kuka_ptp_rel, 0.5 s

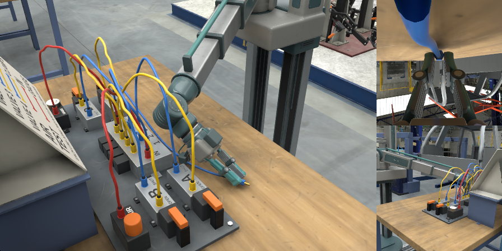R joints -35 78 169 169 54 -78 84, 602 606 26, -39 70 -60, -87 -49 0, 13. Torso joints 700. Camera 1053 1130 633, -43 -71 -55, -85 53 -3

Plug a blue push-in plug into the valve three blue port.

PTP_REL {A1 0.57, A2 8.76, A3 -6.1, A4 -6.1, A5 -21.25, A6 -10.83, A7 1.76}
GRIP(0.0)
